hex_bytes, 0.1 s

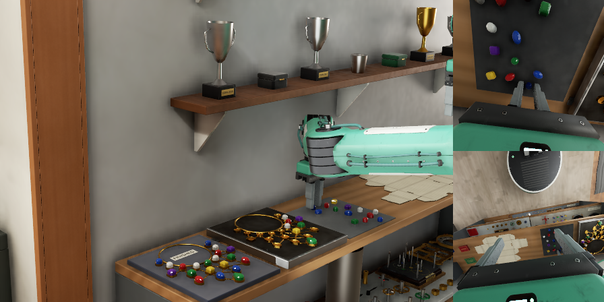R 588 359 1702, 0 100 0, -71 0 -71, 110. L 251 651 1800, 0 100 0, -71 0 -71, 22. Camera 671, 1 27 96, 100 -2 0

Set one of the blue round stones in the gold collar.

800800800800800800000800801807800800800CCC
